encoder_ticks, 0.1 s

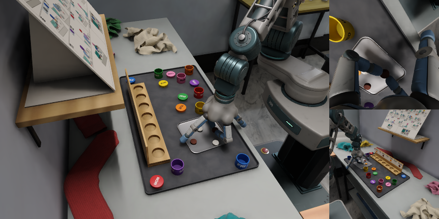R joints 75 -108 26 110 2 40 -62, 433 42 12, 6 1 -100, -7 100 0, 17, tips 0 -18 127, 117 0 144, 0 18 126, -117 0 144. Torso joints 524. Base. Camera 746 526 650, -20 -70 -69, -96 28 -1
2900,820,2347,3301,2073,2507,1341,17,0,-18,127,117,0,144,0,18,126,-117,0,144,524,0,0,2048

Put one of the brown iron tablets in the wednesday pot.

2900,819,2346,3302,2073,2507,1341,16,0,-17,126,119,0,142,0,18,127,-115,0,145,524,0,0,2048
